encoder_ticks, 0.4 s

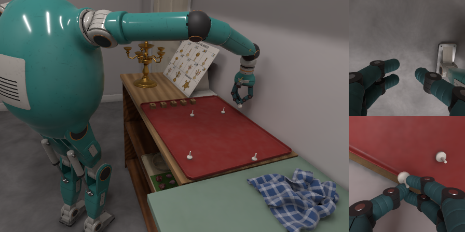R joints 51 99 -73 62 120 -60 -115, 365 -716 908, 18 -2 -98, 10 100 0, 0, tips 0 -6 145, 12 7 146, -12 2 145. L joints 24 44 -98 71 -158 27 -7, 132 329 428, 1 0 -100, 0 -100 0, 20, tips 0 19 146, 12 -18 147, -12 -18 147. Torso joints 487. Base. Camera -640 -818 1314, 81 35 -48, 43 -90 8
2627,3172,1212,2748,3417,1369,743,0,0,-6,145,12,7,146,-12,2,145,2320,2546,938,2853,254,2357,1964,20,0,19,146,12,-18,147,-12,-18,147,487,0,0,2048

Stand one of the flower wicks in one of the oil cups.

2703,3206,1257,2951,3294,1319,975,0,0,0,142,12,1,144,-12,-1,144,2319,2546,938,2852,254,2357,1964,20,0,19,145,12,-18,147,-12,-18,147,487,0,0,2048
